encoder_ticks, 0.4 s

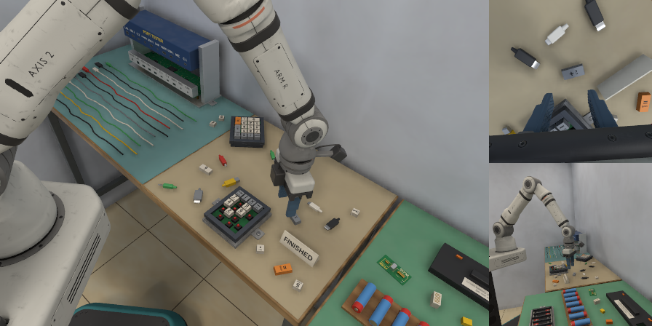R joints 69 43 106 1 31 3, 248 -485 879, 0 1 -100, -95 -31 0, 47. Torso joints 566. Base. Camera -259 -408 1479, 72 3 -69, 9 -100 4
2832,2541,3255,2055,2404,2077,47,566,0,0,2048

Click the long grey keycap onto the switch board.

2841,2579,3204,2051,2412,1942,47,566,0,0,2048
